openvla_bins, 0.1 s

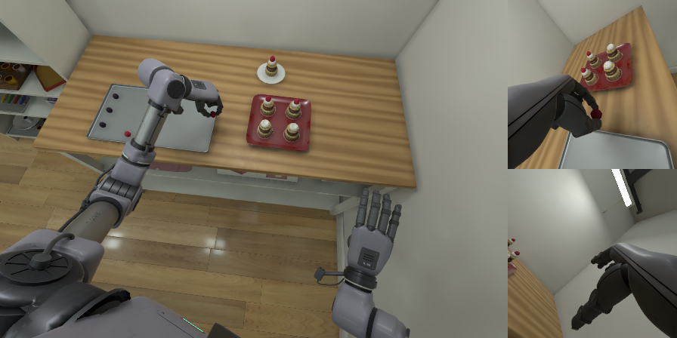R 272 104 519, 44 -57 69, -7 -79 -61, 96, tips 15 -12 123, 26 105 124, 5 106 125, -16 106 122, -40 102 103. L -145 -195 731, 1 36 93, -90 41 -15, 5, tips 15 -33 124, 22 -63 125, 5 -44 69, -12 -41 61, -27 -38 56. Base. Camera 1524, 0 -36 -93

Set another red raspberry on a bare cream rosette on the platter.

128 128 128 128 128 128 255 128 128 128 128 128 128 128 128 128 128 128 128 128 128 128 146 129 127 128 129 130 0 128 128 128 128 128 128 128 128 128 128 128 128 128 128 128 128 128 128
